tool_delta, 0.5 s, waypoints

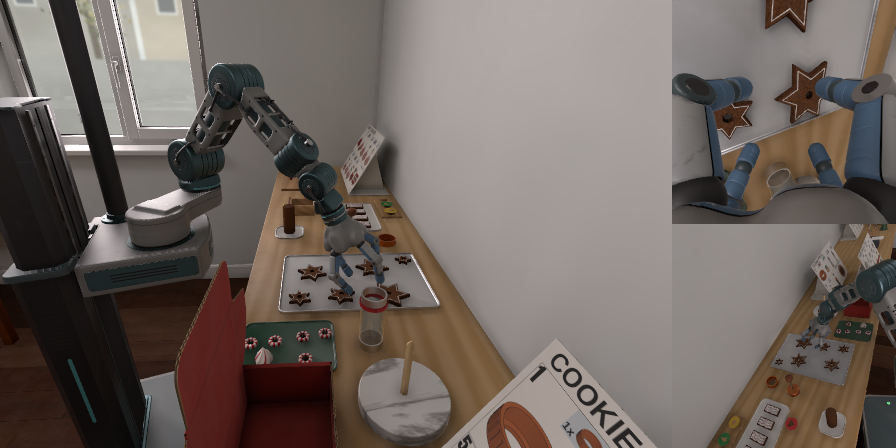R 76 470 730, 43 90 -4, 61 -32 -73, 93, tips 0 -56 157, 56 0 158, 0 56 157, -56 0 157. Base. Camera 540, 1 42 91, 100 -2 0

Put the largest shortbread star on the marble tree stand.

R538537551539466500501t500500500m500501500r499500500 B500500500
